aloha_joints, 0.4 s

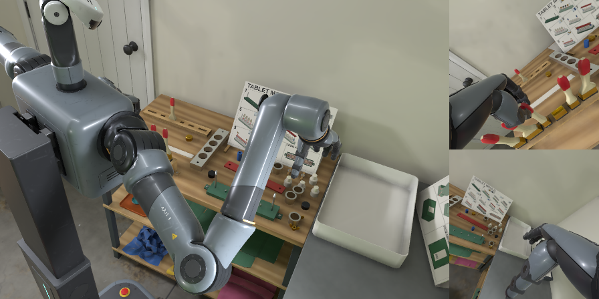R joints -28 65 66 130 88 -96 12, 355 -492 544, 0 0 -100, 100 0 0, 96, tips 17 -13 122, 29 106 123, 6 107 125, -18 107 121. L joints 0 92 -49 135 4 -51 99, 421 307 210, 3 -1 -100, -97 -22 -3, 6, tips 16 -35 123, 24 -58 125, 6 -57 124, -14 -43 57. Torso joints 836. Base. Camera -326 -771 1161, 60 47 -65, 66 -75 7
[0.005, 1.611, -0.860, 2.359, 0.067, -0.890, 1.734, 0.06, 0.016, -0.035, 0.123, 0.024, -0.058, 0.125, 0.006, -0.057, 0.124, -0.014, -0.043, 0.057, -0.482, 1.141, 1.159, 2.265, 1.541, -1.675, 0.217, 1.00, 0.017, -0.013, 0.122, 0.029, 0.106, 0.123, 0.006, 0.107, 0.125, -0.018, 0.107, 0.121, 0.836, 0.000, 0.000, 0.000]

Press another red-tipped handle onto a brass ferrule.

[-0.002, 1.577, -0.871, 2.333, 0.037, -0.889, 1.732, 0.00, 0.023, -0.074, 0.102, 0.022, -0.035, 0.114, 0.006, -0.039, 0.113, -0.013, -0.043, 0.057, -0.482, 1.140, 1.159, 2.265, 1.541, -1.674, 0.216, 1.00, 0.017, -0.013, 0.122, 0.029, 0.106, 0.124, 0.006, 0.107, 0.125, -0.018, 0.107, 0.121, 0.836, 0.000, 0.000, 0.000]
